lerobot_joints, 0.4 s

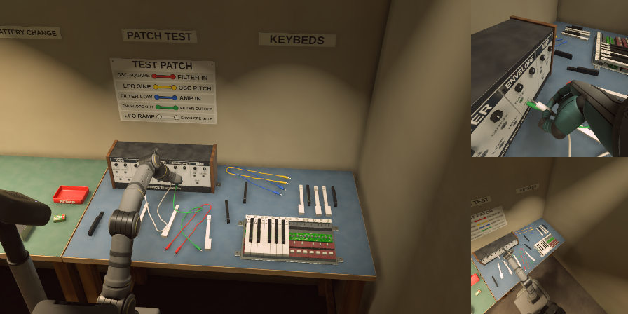R joints 9 28 9 67 -27 60 112, 636 -76 98, 55 28 -79, -1 -94 -34, 0, tips 15 29 90, 16 45 92, 5 38 52. Torso joints 377. Base. Camera -768 -441 1244, 81 6 -58, 7 -100 0
{"j1.pos": 9.0, "j2.pos": 27.9, "j3.pos": 8.6, "j4.pos": 66.5, "j5.pos": -26.8, "j6.pos": 60.0, "j7.pos": 112.5, "grip.pos": 0, "thumb_x.pos": 15.4, "thumb_y.pos": 29.4, "thumb_z.pos": 90.1, "index_x.pos": 15.8, "index_y.pos": 45.4, "index_z.pos": 91.6, "middle_x.pos": 5.3, "middle_y.pos": 38.0, "middle_z.pos": 52.2, "t1.pos": 377.4, "forward.pos": 0.0, "left.pos": 0.0, "turn_left.pos": 0.0}

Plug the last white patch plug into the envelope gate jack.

{"j1.pos": 8.6, "j2.pos": 29.7, "j3.pos": 8.2, "j4.pos": 66.1, "j5.pos": -27.2, "j6.pos": 58.6, "j7.pos": 113.3, "grip.pos": 0, "thumb_x.pos": 16.4, "thumb_y.pos": 42.4, "thumb_z.pos": 83.1, "index_x.pos": 18.8, "index_y.pos": 32.4, "index_z.pos": 82.6, "middle_x.pos": 5.3, "middle_y.pos": 37.7, "middle_z.pos": 51.7, "t1.pos": 377.4, "forward.pos": 0.0, "left.pos": 0.0, "turn_left.pos": 0.0}
